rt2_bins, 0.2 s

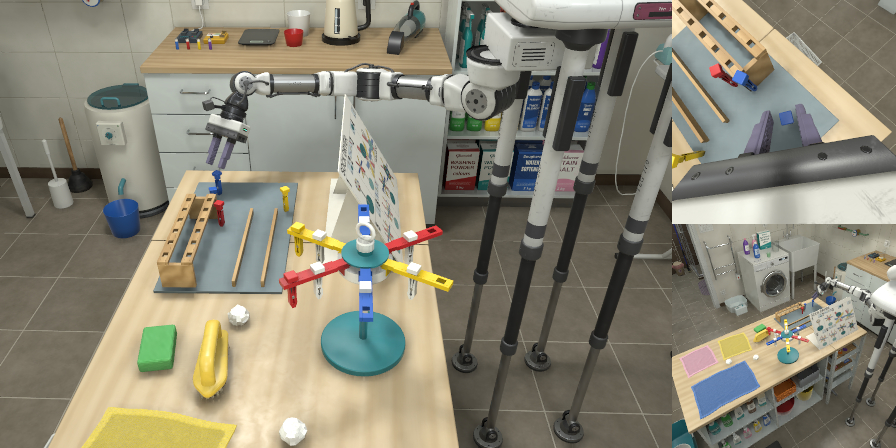R 944 -62 969, 37 49 -79, 80 -60 0, 33. Base. Camera 693 1379 1741, -4 -82 -57, -100 6 -1

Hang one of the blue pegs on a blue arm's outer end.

0 128 128 116 128 128 134 179 128 128 128
